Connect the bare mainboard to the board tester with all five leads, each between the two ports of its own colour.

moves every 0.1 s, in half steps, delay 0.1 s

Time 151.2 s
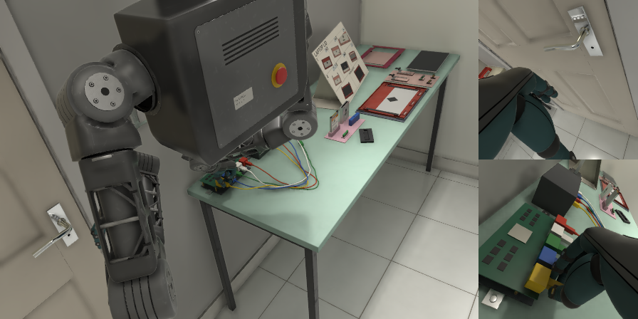C536 R451725531495600507567498574006t514535624i523556626m507557625r490543556e520645492 L392679431500600500597500523096t515512623i521394624m504394625r487393622e437635348

Rt502524491i498487495m498489495
R505502497t501508497i499496498m499496498
R503500496t500499500i500501500m500501500
R505490495t500497500i500503500m501503500
R508478497t500496500i500505500m501505500
R525470510500504500500t500494500i500508499m500506499r500498504
R543470525500508500500t501497500i500506499r500497506e542492514
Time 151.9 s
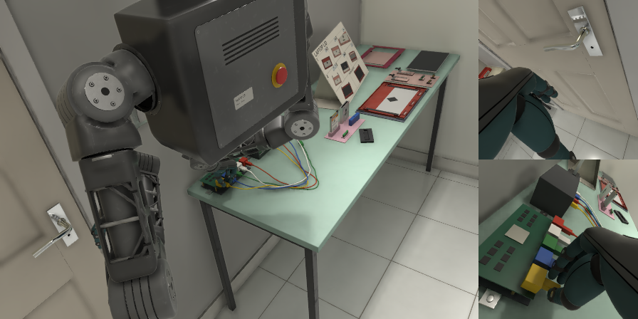C536 R452723531495600507567498574013t514532624i524559626m508560626r490543556e521645492 L392679431500600500597500523096t515512623i521394624m504394625r487393622e436635348

R566480544500514500500i500503500m499502500r500498508e550488519
R580492560500518500500t501501500e552486518
R585500565500518500500i500499500r500500504e552484518
R585502565500518502500i500499500e550482517
R587500567502520502500e546480517
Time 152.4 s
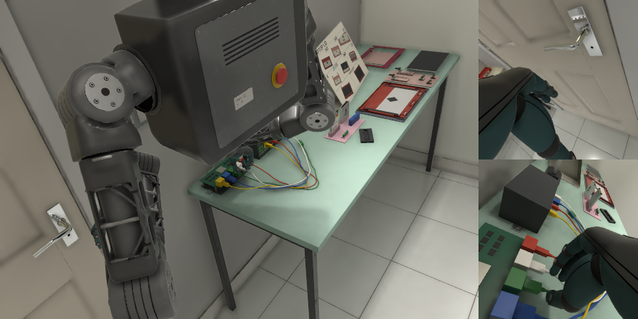C536 R469718543496600507576498565020t515529624i524565625m507565625r490540565e534641496 L392679431500600500597500523096t515512623i521394624m504394625r487393622e436635348

R587498567502520500500e540480516
R587500567500518500500e536480517
R585500567500518500500e534480517
R587500567500518500500e530480517
R585500565500518500500e526482518
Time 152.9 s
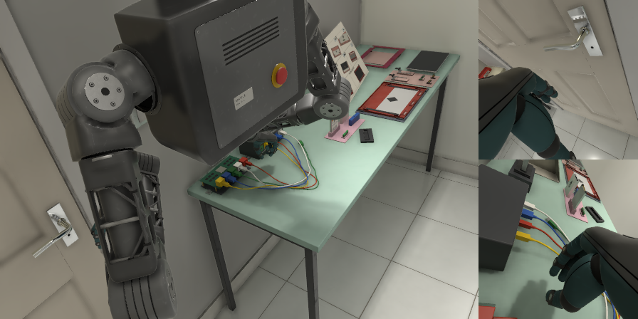C536 R493718561496600508586499551020t515529624i524564625m507565625r490540566e545636501 L392679431500600500597500523096t515512623i521394624m504394625r487393622e436635348

R587500565502518500500e523482520
R585498567502518500500e519484519
R587498567500518500500e513484522
R585500565500518500500e509486524
R576502558502516500500e505488523
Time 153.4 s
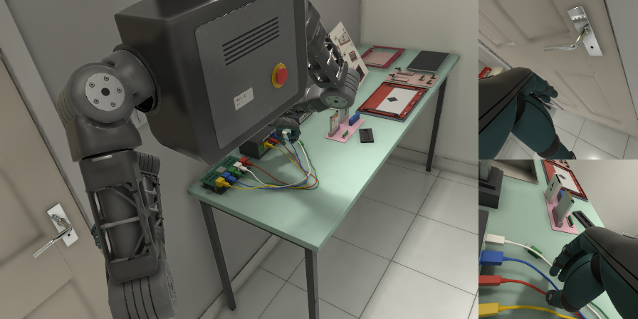C536 R516718579497600509593500536020t515529624i524564625m507565625r490540566e551631506 L392679431500600500597500523096t515512623i521394624m504394625r487393622e436635348

R564504548502514500500
R545510535500508500500
R527514522
R513510508
R504504501
